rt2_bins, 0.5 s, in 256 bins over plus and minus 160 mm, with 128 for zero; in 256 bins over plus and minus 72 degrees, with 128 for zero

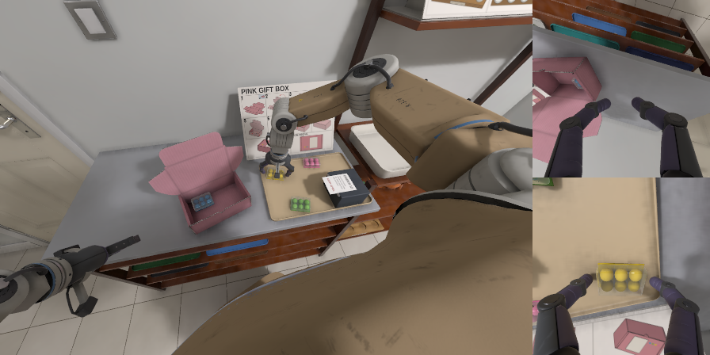R 466 -323 29, 20 -9 -98, 62 79 5, 84, tips 0 -50 146, 0 50 147. L 387 188 147, 50 -28 -82, 14 96 -24, 30, tips 0 23 146, 0 -23 147. Base. Head -32 52. Camera 83 -40 600, 53 -33 -79, -52 -85 0

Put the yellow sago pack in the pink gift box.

0 128 128 127 128 129 128 131 128 137 128 128 119 128 128 128 128 128 128 128 194 128 128 128 128 128 128 128 128 128 128 128
